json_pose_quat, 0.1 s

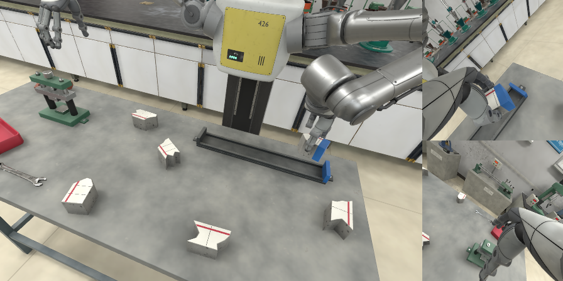R 472 -482 283, 0 0 -100, 100 0 0, 104, tips 9 -10 133, 25 112 135, 7 113 135, -11 113 131. L 449 287 125, 10 0 -100, 94 -32 9, 43, tips 14 -21 134, 26 -81 135, 8 -81 135, -11 -47 60. Base. Camera 1003 157 520, -72 -22 -65, -35 93 7
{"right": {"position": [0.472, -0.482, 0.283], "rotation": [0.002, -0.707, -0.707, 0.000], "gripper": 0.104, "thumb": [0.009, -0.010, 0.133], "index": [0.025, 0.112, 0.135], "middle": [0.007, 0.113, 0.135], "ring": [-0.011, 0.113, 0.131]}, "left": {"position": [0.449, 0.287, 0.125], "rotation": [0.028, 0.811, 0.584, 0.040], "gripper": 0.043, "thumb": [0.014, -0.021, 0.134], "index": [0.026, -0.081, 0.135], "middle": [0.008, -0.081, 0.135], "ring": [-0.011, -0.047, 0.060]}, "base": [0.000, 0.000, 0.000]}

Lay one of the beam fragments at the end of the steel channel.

{"right": {"position": [0.472, -0.482, 0.284]}, "left": {"position": [0.438, 0.302, 0.115], "rotation": [0.034, 0.729, 0.682, 0.037], "gripper": 0.028, "thumb": [0.018, -0.065, 0.118], "index": [0.023, -0.057, 0.129], "middle": [0.006, -0.058, 0.127], "ring": [-0.011, -0.046, 0.061]}}
